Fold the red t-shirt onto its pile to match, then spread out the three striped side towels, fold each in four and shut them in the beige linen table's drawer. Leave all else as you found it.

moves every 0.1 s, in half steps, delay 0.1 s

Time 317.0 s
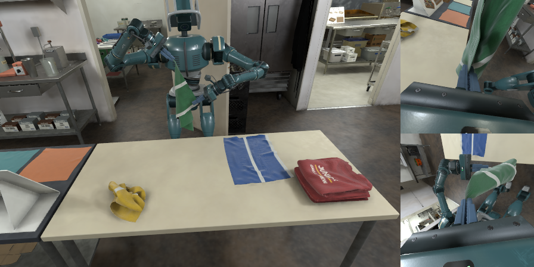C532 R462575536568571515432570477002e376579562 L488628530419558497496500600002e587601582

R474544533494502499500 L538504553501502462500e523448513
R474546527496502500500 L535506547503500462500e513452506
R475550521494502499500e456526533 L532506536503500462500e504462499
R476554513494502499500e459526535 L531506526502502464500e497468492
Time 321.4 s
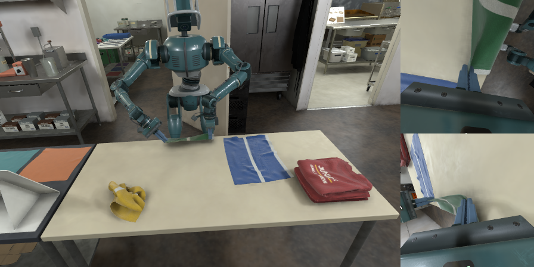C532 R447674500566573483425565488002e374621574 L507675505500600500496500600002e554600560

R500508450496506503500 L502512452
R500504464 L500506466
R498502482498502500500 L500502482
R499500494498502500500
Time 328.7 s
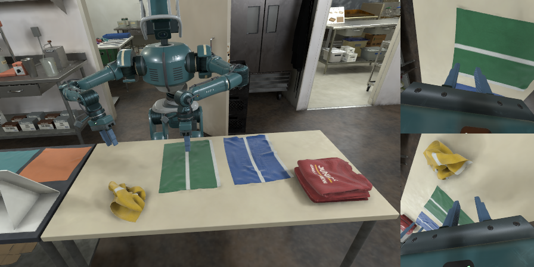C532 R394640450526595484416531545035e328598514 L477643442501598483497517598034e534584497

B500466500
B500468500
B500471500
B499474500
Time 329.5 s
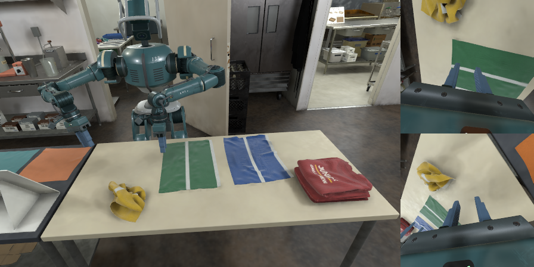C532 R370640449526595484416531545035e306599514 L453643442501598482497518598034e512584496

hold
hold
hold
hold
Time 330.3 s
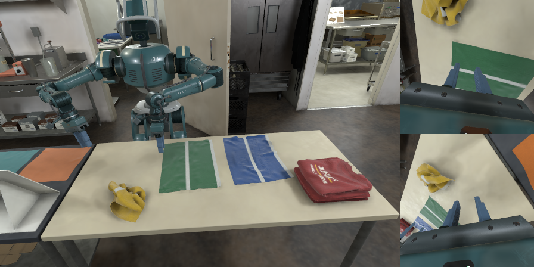C532 R370640449528595484418532548035e306599514 L453643442501598482497518598034e512584497

R502510484508528483500
R504514484510530483500
R504514484512530483500
R506514483512528483500
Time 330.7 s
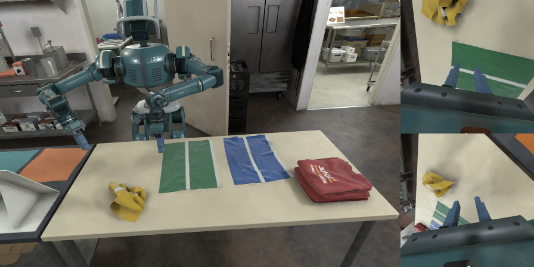C532 R371643445536592484436537567035e306601514 L453643442501598482497518598034e512584497

R506516483512528483500
R506516485514530482500
R506518485514530484500
R508518483514528484500
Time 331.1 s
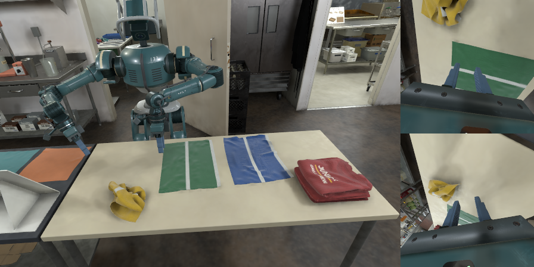C532 R372646442543589485455536581035e307604514 L453643442501598482497518598034e512584497

R510518485516528484500
R508518485516528484500
R510520485516528484500
R510520485518528484500
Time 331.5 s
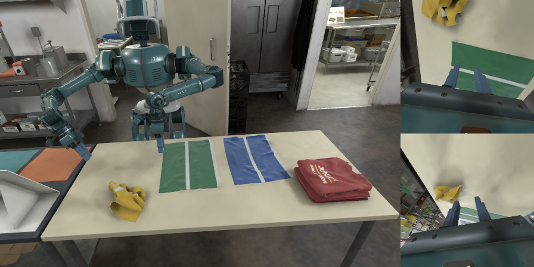C532 R374650439550585485477530593035e310608513 L453643442501598482497518598034e512584497

R510520485518528484500
R510520485518526486500
R512522485518526486500
R512522485520526486500e513508492
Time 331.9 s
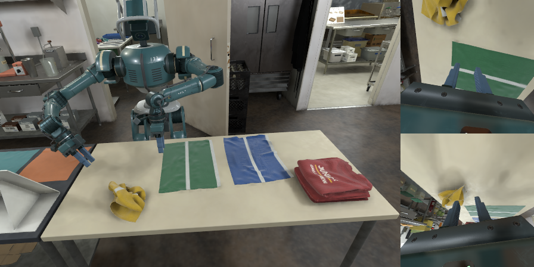C532 R376655435558581486502516599035e312611511 L453643442501598482497518598034e512584497

R514524486520526484500
R514524486520526486500
R516526486522526487500
R518526486522526487500
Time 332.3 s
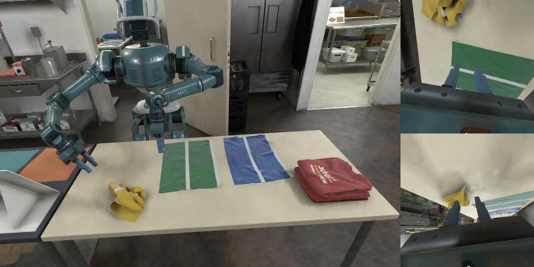C532 R380661432563576486522499598035e316614509 L453643442501598482497518598034e512584497

R518528486522526487500
R520530488522526487500
R520530488522524487500
R515524490517518490500
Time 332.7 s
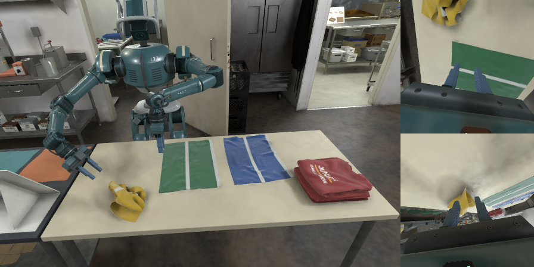C532 R383666430567573486537482591035e321618507 L453643442501598482497518598034e512584497

R511518491513514493500
R506508497
R502502500502502498500
R500500500
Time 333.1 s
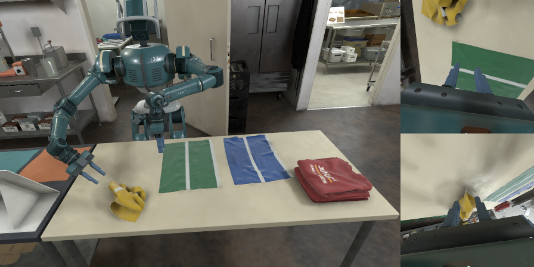C532 R385669429569571486544473586035e323619507 L453643442501598482497518598034e512584497

hold
hold
R504506498
R510512497
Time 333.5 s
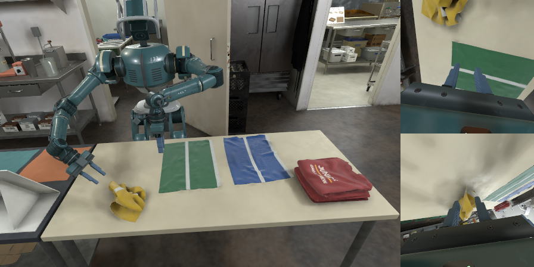C532 R386670428570571486544473586035e324619506 L453643442501598482497518598034e512584497

R518520498
R525526497
R525530495
R525528495
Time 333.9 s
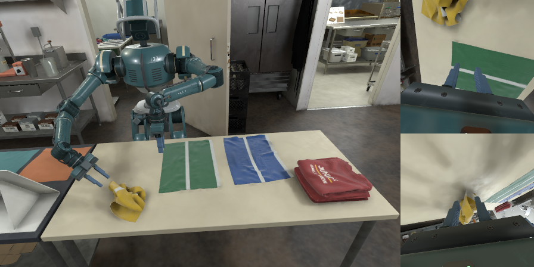C532 R391676428570571487544473586035e328622505 L453643442501598482497518598034e512584497

R519522496
R514516498
R508510499
hold
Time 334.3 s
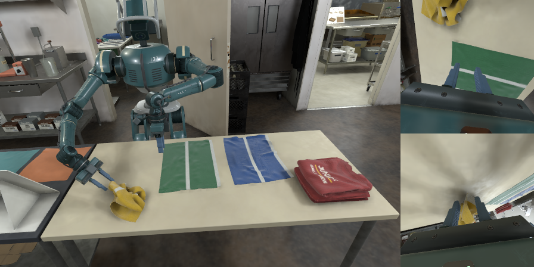C532 R394679427570571487544473586035e331623504 L453643442501598482497518598034e512584497

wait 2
R498500500500500500489
R498500500500500500477
hold
R500498502502500500475
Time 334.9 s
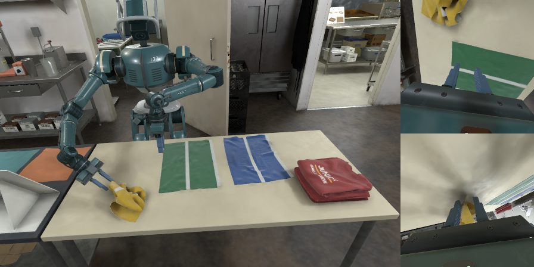C532 R394679427570571487544473586020e331623504 L453643442501598482497518598034e512584497

hold
hold
hold
hold
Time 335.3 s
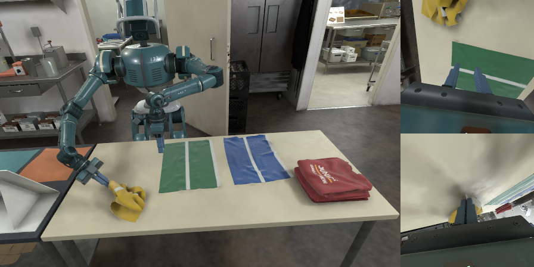C532 R394678427569571487544473586002e331623504 L453643442501598482497518598034e512584497

hold
hold
R500502498
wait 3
R502480504
R503460508498502502500e469480504
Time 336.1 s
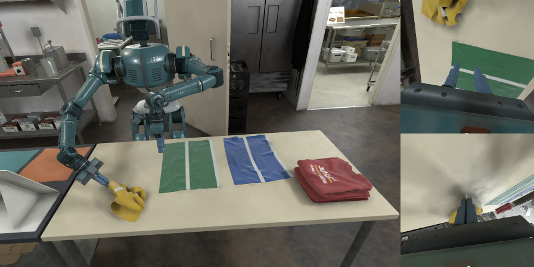C532 R394678427569571487544473586002e331623504 L453643442501598482497518598034e512584497

R505436513498502504500
R506420515497500506500
R506412517497500506500
R506412519495502505500
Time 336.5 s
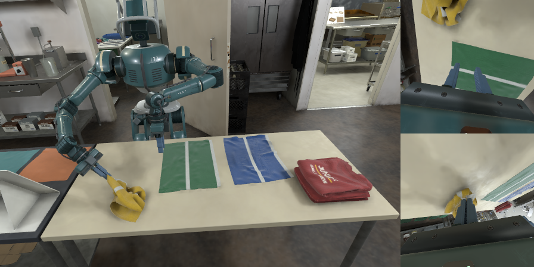C532 R395661430566573484546477586002e323616505 L453643442501598482497518598034e512584497

R508412521495502507500
R508412521495502509500
R508414521493504509500e478456499
R508416521493504509500e480450498
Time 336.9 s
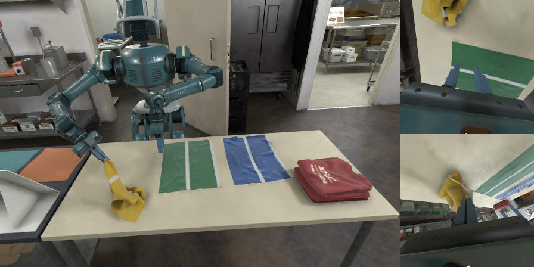C532 R396642435561576479549484586002e317607506 L453643442501598482497518598034e512584497

R507416523491504511500e486456496
R509414525490504513500e491456495
R509414525490506513500
R509416525488506513500
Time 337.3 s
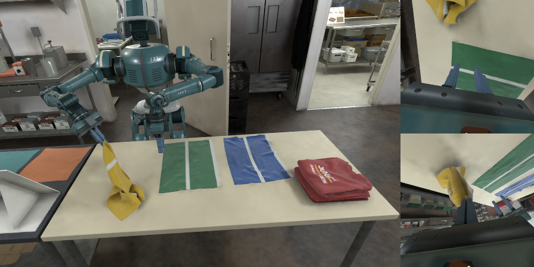C532 R398624440553580471554495584002e314597505 L453643442501598483497517598034e512584497

R509416527489504511500
R507414527489504511500
R507414527489504511500
R509416529489504511500
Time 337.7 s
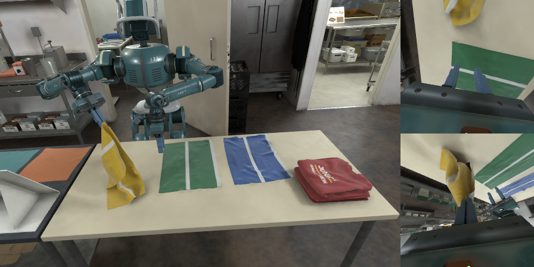C532 R399606446545581462556507582002e315588503 L453643442501598482497518598034e512584497

R509416529491504511500
R507416529491506509500
R506416531491504509500e515442494
R506416533489504509500
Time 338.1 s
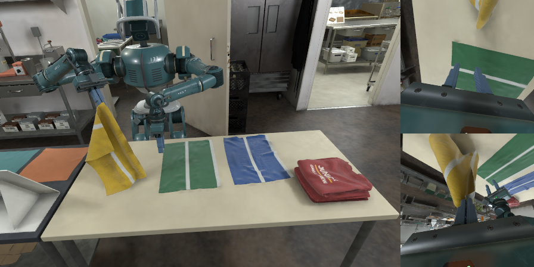C532 R401590451539581456558516580002e318577501 L453643442501598482497518598034e512584497

R506416535489504509500
R506420533491504507500
R503434527493504505500
R502454518494502503500
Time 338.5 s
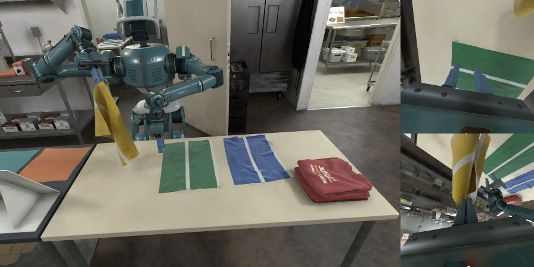C532 R402571459532580449560525576002e322567500 L453643442501598482497518598034e512584497

R501476510
hold
hold
hold
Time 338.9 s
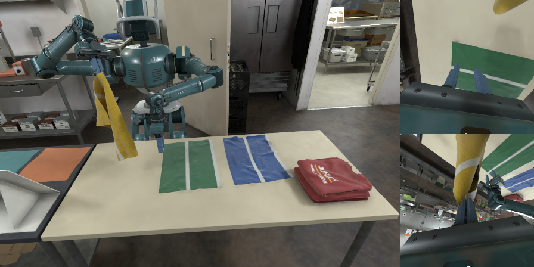C532 R402568460531579447559527576002e322565501 L453643442501598482497518598034e512584497

hold
hold
hold
hold
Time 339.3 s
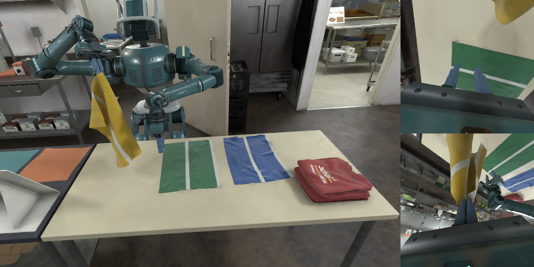C532 R402568460531579447559527576002e322565501 L453643442501598482497518598034e512584497

hold
hold
hold
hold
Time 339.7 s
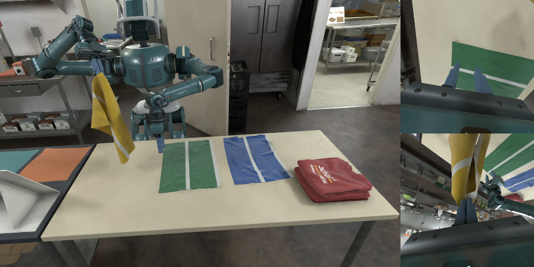C532 R402568460531579447559527576002e322565501 L453643442501598482497518598034e512584497

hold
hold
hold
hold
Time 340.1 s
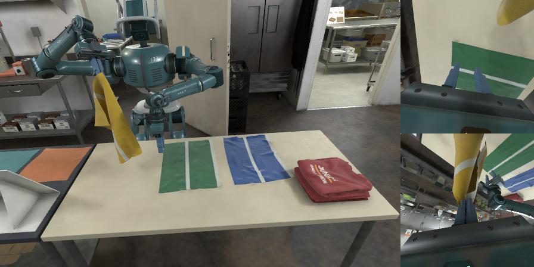C532 R402568460531579447559527576002e322565501 L453643442501598482497518598034e512584497

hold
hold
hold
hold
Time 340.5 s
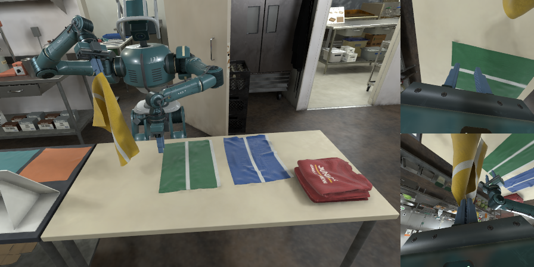C532 R402568460531579447559527576002e322565501 L453643442501598482497518598034e512584497

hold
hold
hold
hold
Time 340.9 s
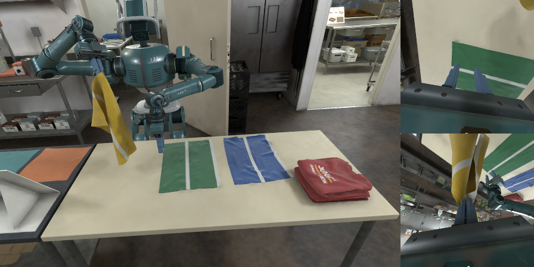C532 R402568460531579447559527576002e322565501 L453643442501598482497518598034e512584497

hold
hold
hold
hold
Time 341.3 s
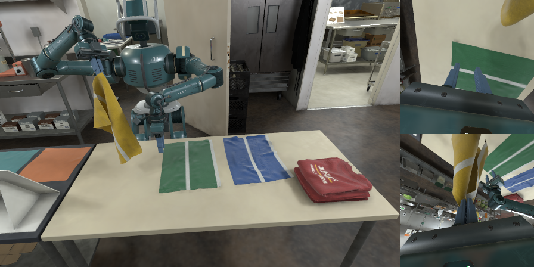C532 R402568460531579447559527576002e322565501 L453643442501598482497518598034e512584497

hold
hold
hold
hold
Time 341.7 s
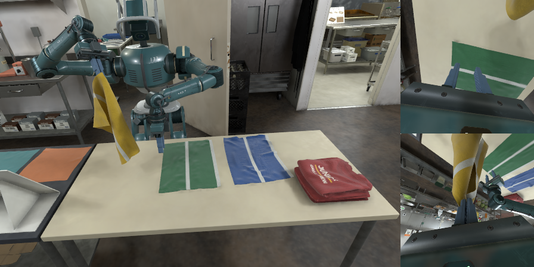C532 R402568460531579447559527576002e322565501 L453643442501598482497518598034e512584497

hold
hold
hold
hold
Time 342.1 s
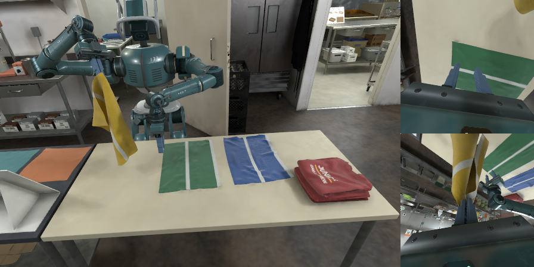C532 R402568460531579447559527576002e322565501 L453643442501598482497518598034e512584497

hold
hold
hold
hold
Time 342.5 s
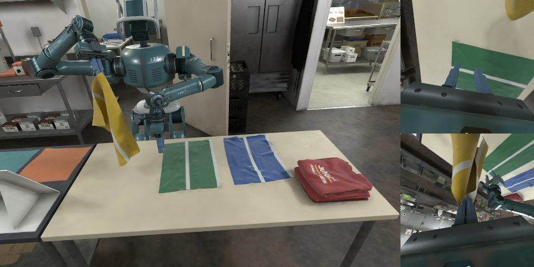C532 R402568460531579447559527576002e322565501 L453643442501598482497518598034e512584497

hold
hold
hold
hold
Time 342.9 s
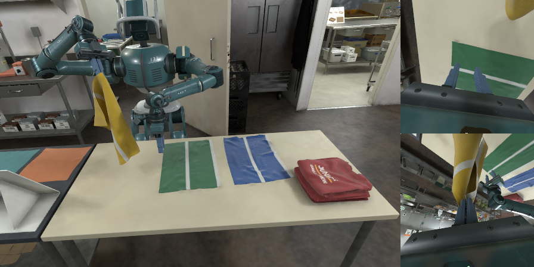C532 R402568460531579447559527576002e322565501 L453643442501598482497518598034e512584497

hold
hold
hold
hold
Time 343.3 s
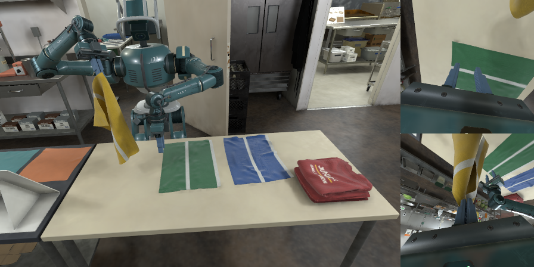C532 R402568460531579447559527576002e322565501 L453643442501598482497518598034e512584497

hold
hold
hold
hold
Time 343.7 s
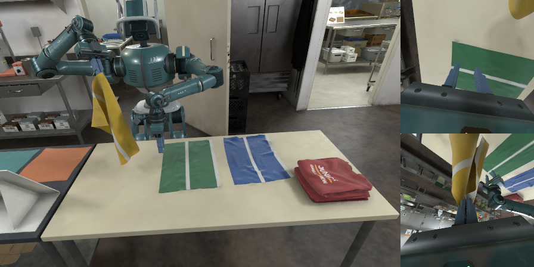C532 R402568460531579447559527576002e322565501 L453643442501598482497518598034e512584497

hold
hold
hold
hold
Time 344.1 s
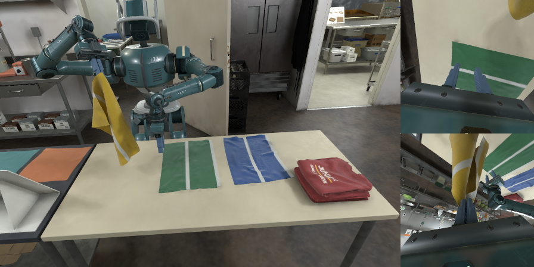C532 R402568460531579447559527576002e322565501 L453643442501598482497518598034e512584497

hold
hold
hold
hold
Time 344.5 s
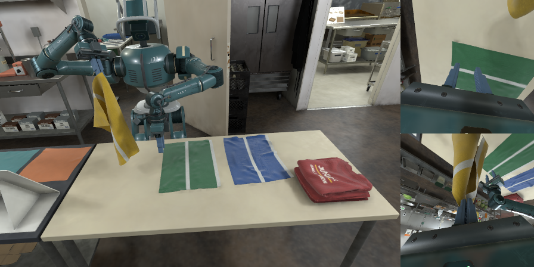C532 R402568460531579447559527576002e322565501 L453643442501598482497518598034e512584497

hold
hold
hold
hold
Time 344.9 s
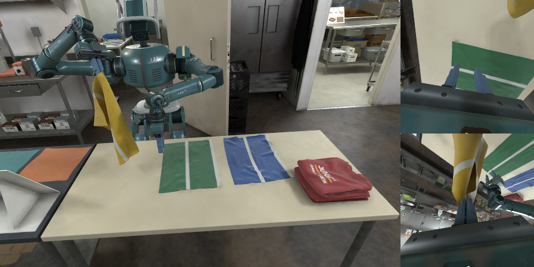C532 R402568460531579447559527576002e322565501 L453643442501598482497518598034e512584497

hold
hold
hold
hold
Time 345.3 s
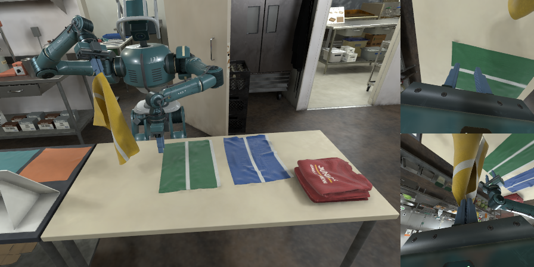C532 R402568460531579447559527576002e322565501 L453643442501598482497518598034e512584497

R500498500500496500500 L500498500502500504500
R500498502500488500500 L500496502501500510503
R500500502502480500500 L500494502502502516500
R500500504502476498500 L500494504502502518500
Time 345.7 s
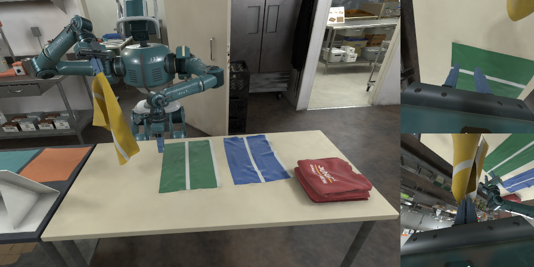C532 R402568460535579449555527579002e321566501 L453642442496598483496517598037e515585498

R500500504500474498500 L500492504502502520500
R500500504500474498500 L500490504503502523500
R502502504500474498500 L500490504503502523500
R502502504500474498500 L500492504503502523500
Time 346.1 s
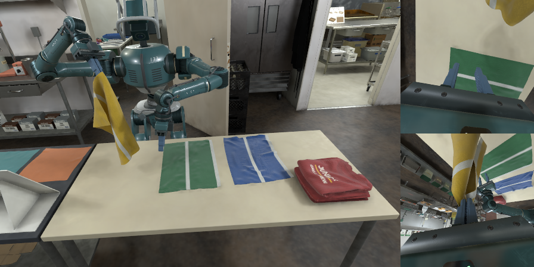C532 R402568461545579458539525589002e319570501 L452640443480597485495514599037e520587501

R500500504498474500500 L498492504501502522500
R500500504498474500500 L498492504501502522503
R500500504500472500500 L498490504503502523500
R500500504500474500500 L498490504503502523500
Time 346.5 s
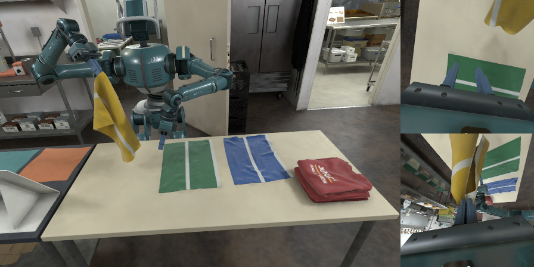C532 R402568462554578468518526595002e319573501 L452638444462592487494512599040e525591505

R502500504498474500500 L498492504503502523500
R502500504498474502500e502500498 L498490504501502522500
R500500504498474504500 L498490504501502522500
R499500506498474504500 L498490504501502522500
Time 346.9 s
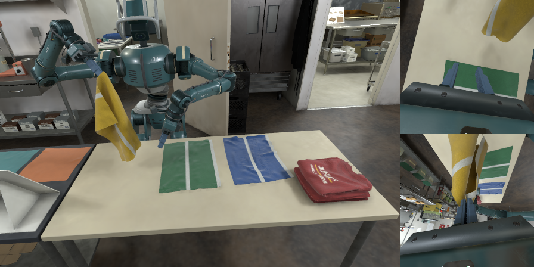C532 R402568463558578478499527596002e319574501 L452636445447584489494509599040e529594508

R499502506500474504500 L496490503503502523500
R500500504499476506500 L495492505503502523500e511510511
R502500504499474506500 L493490505501502522500
R502498504500474504500 L491490505501502522500
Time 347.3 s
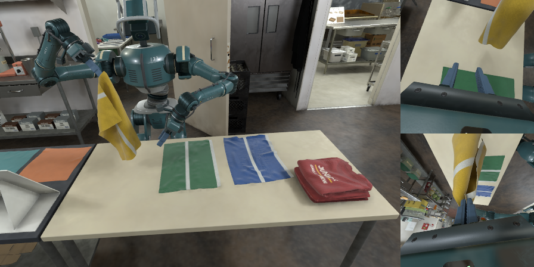C532 R402568464558580487483528595002e322574499 L451634446436576491494507600040e531597511

R500500504500474502500 L487490505503502523500
R500500504500474502500 L486490502503500523500
R500500504500474502500 L486488502501500522500
R501500506500474502500 L485490504502502520500
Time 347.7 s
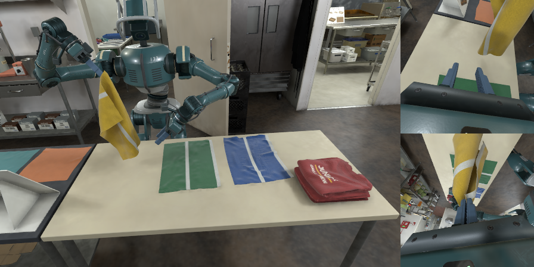C532 R402568465559581499464527589002e325574497 L448632446424564493494504600040e532601513

R499500506500474500500 L481490506502502520500
R500500504500472500500 L479490506501502522500
R500500504502472498500e511494495 L479488506501502522500
R502502504502474498500e504484500 L481488504503502523500
